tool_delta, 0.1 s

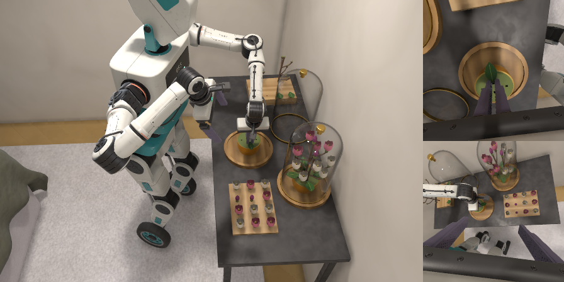R 17 890 868, 33 90 28, -16 34 -93, 128. L 154 1241 1086, -1 97 24, -100 0 -4, 8. Base. Camera 1336, -1 75 66, 100 1 0

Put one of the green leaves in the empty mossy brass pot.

L501500505500500500499 B500500500
